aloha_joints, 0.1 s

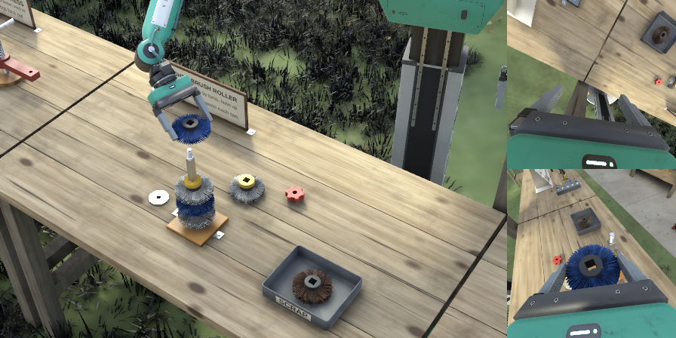R joints 28 88 -59 90 -26 45 -99, 503 -522 269, 43 66 -61, 84 -54 0, 96. L joints 96 57 -84 122 99 -98 66, 475 249 486, 0 0 -100, 0 -100 0, 110. Torso joints 853. Camera 1862 149 1518, -69 -26 -68, -32 95 -3
[1.682, 0.997, -1.462, 2.128, 1.730, -1.710, 1.146, 1.00, 0.488, 1.537, -1.030, 1.571, -0.460, 0.791, -1.727, 0.87, 0.853]

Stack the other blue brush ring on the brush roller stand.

[1.682, 0.996, -1.462, 2.127, 1.730, -1.710, 1.145, 1.00, 0.557, 1.523, -0.975, 1.583, -0.574, 0.833, -1.564, 0.78, 0.853]
